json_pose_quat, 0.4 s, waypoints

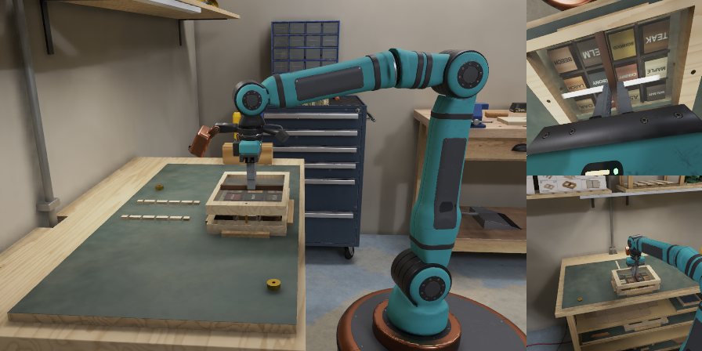R 552 108 101, 0 0 -100, 1 100 0, 12. Base. Camera 443 1218 466, 7 -95 -29, -100 -7 -1
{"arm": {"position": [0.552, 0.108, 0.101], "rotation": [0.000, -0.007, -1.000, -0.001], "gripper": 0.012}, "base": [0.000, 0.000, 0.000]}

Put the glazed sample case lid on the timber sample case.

{"arm": {"position": [0.552, 0.108, 0.091], "gripper": 0.000}}
